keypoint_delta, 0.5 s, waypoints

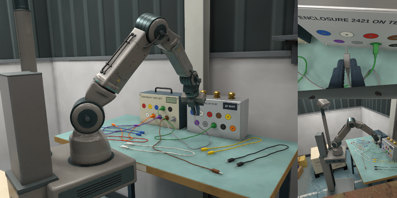R 233 314 1284, 24 86 45, 87 1 -49, 11. Base. Camera 450, -1 18 98, 100 4 0

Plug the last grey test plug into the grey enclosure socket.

R514563505526500486504500491 B500500500
